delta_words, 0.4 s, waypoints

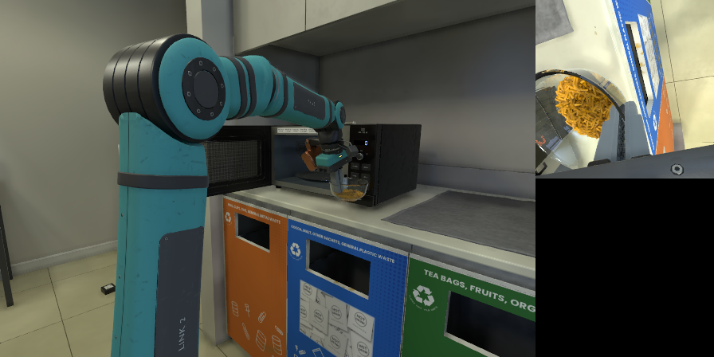R 218 185 876, 21 96 18, -74 28 -61, 3. Base. Camera 1187, 0 17 98, 100 1 0

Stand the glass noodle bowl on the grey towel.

R right 114 down 8 near 78 cw 3 close 3 B500500500
